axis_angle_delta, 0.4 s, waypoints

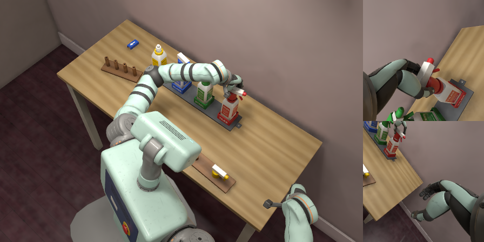R 429 -258 307, 0 0 -100, 87 50 0, 40, tips 12 13 105, 20 65 106, 6 66 105. L 567 229 207, 0 0 -100, -100 -7 0, 29, tips 14 -19 104, 20 -60 105, 5 -60 105. Base. Camera -54 -401 1385, 27 45 -85, 86 -51 0

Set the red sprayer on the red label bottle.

right position: 0.0 0.1 0.0; gripper: 4.1; thumb: 0.0 0.0 0.0; index: 0.0 0.0 0.0; middle: 0.0 0.0 0.0
left position: 0.0 0.1 -0.3; rotation: 0.00 0.00 -1.00 37.9; gripper: 1.4; thumb: -0.1 -1.7 -0.5; index: -0.1 0.9 -0.2; middle: 0.0 0.8 -0.3
base: 0.0 0.0 0.0
